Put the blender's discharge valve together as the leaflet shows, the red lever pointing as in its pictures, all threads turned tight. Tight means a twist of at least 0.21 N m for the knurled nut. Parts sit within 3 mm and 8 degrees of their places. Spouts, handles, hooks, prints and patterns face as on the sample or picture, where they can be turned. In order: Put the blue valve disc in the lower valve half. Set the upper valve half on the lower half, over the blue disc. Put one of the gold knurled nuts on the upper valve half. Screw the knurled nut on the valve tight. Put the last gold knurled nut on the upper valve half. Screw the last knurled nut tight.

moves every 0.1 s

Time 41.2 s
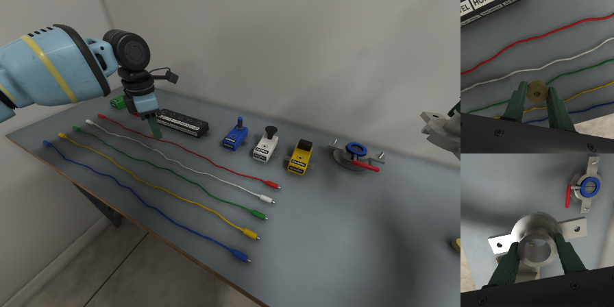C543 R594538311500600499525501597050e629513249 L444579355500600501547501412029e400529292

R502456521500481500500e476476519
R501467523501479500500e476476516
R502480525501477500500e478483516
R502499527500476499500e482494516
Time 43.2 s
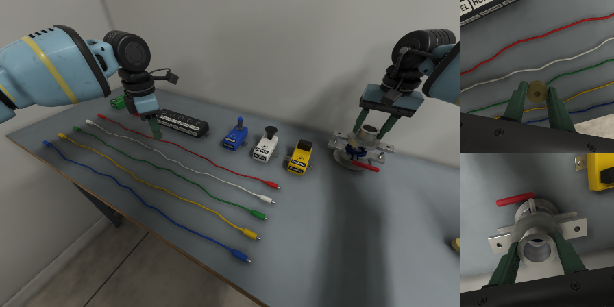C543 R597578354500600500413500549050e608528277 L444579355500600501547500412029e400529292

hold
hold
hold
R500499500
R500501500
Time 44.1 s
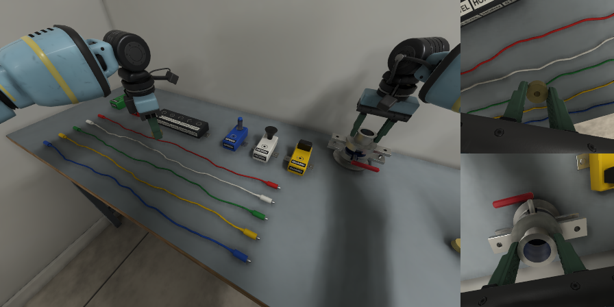C543 R597582354500600500413500549050e608530277 L444579355500600500547500412029e400529292

R500508500
R500507500
R499505500
R500504499
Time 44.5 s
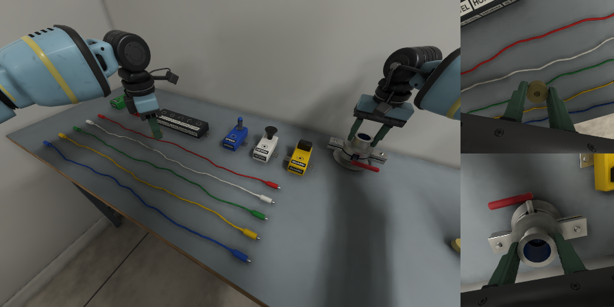C543 R597586354500600500413500549050e608532277 L444579355500600500547500412029e400529292

R500502499
R500500499
hold
hold
R500502500500500500516
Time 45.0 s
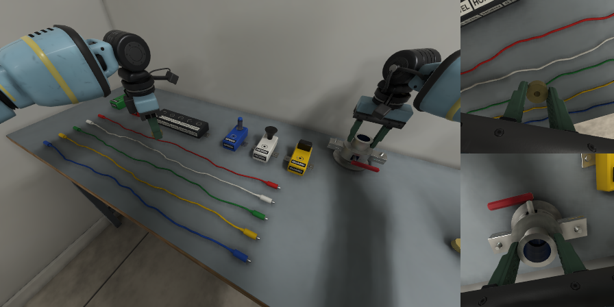C543 R597587354500600500413500549050e609532277 L444579355500600501547500412029e400529292

hold
hold
R500500500
R500497500
R500492499
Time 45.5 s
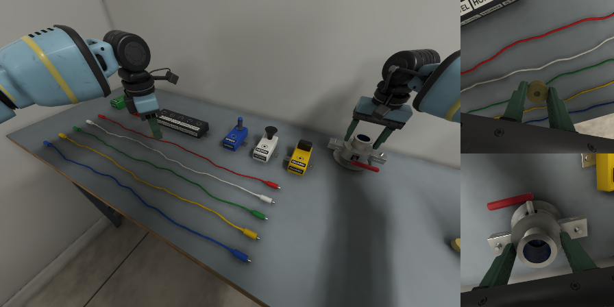C543 R597587354500600500413500549066e609532278 L444579355500600501547500412029e400529292

R500484498
R500475497
R499466493
R499459487
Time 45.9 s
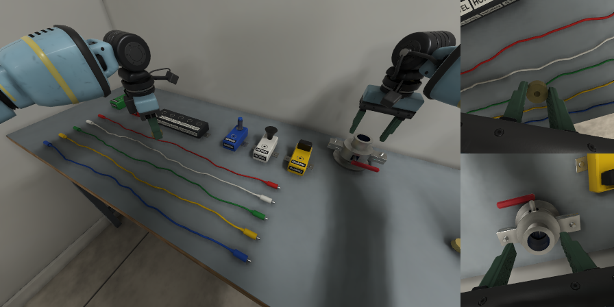C543 R597577353500600500413500549066e609528276 L444579355500600500547500412029e400529292

R499455480500500500494
R498454474
R498454471e514478480
R498454470e512478480
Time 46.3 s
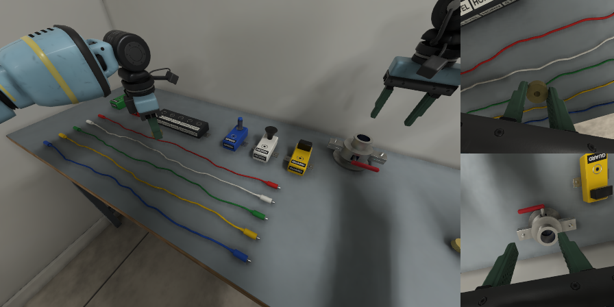C543 R596557343500600500413500549060e615519269 L444579355500600500547500412029e400529292

R499454469e510480481
R498455469
R498458471
R498462475
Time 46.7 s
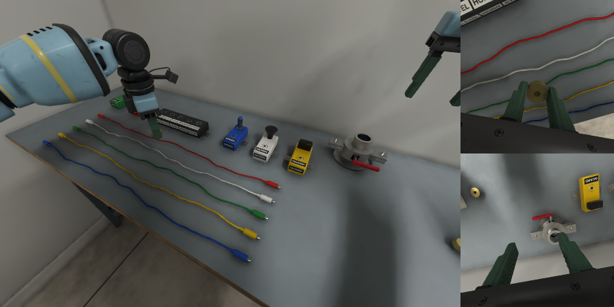C543 R595537330500600500413500549060e619511261 L444579355500600501547500412029e400529292

R499471480
R499481487
R500489493
hold
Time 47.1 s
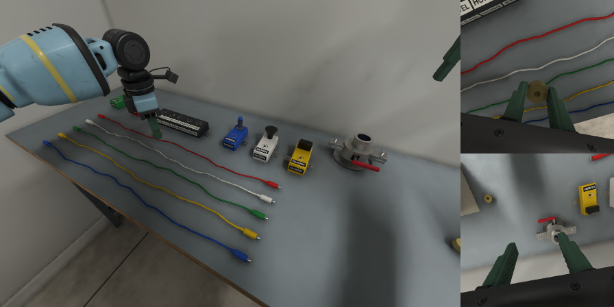C543 R595528323500600500413500549060e620508258 L444579355500600501547501412029e400529292

hold
hold
hold
B501496497
B502491492
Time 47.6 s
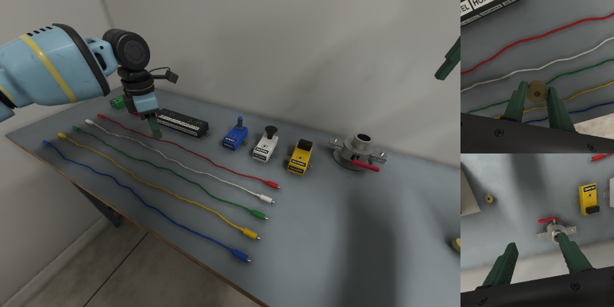C543 R595528323500600500413500549060e620508258 L444579355500600501547500412029e401529292

B504486487
B505482484
B505478481
B506475477
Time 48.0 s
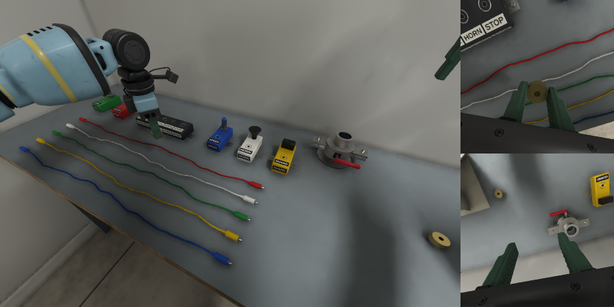C543 R595528323500600500413500549060e620507258 L444579355500600500547500412029e400529291

B507472474
B507468472
B508466470
B508464467
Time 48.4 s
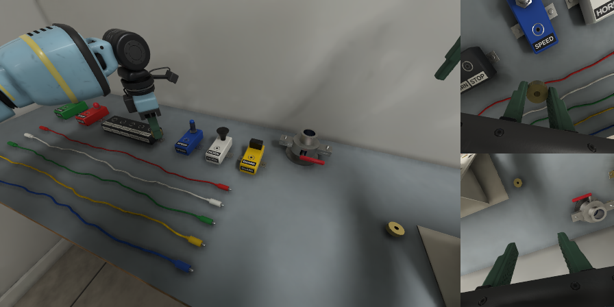C543 R595528323500600500413500549060e620507258 L444579355500600500547500412029e400529292

B509463466
B509462466
B509461466
B509462466
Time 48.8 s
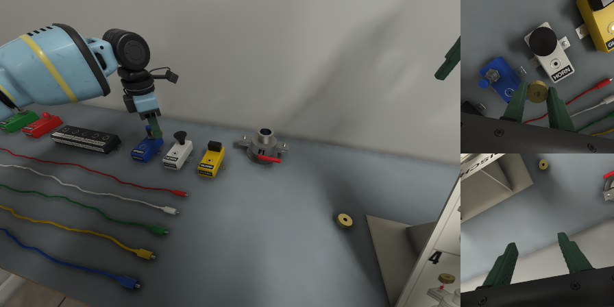C543 R595528323500600500413500549060e620507258 L444579355500600500547500412029e400529291

B508463466
B508464467
B508466470
B507469472
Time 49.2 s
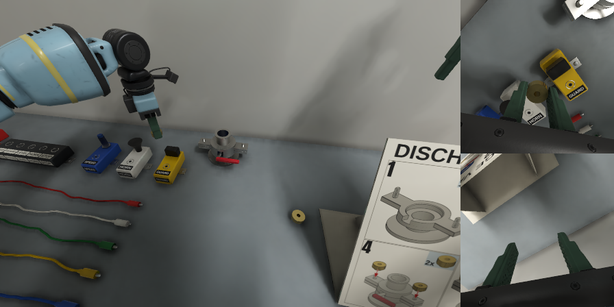C543 R595528323500600500413500549060e619507258 L444579355500600500547501412029e400529292

B507472475
B506476478
B505479481
B504483485
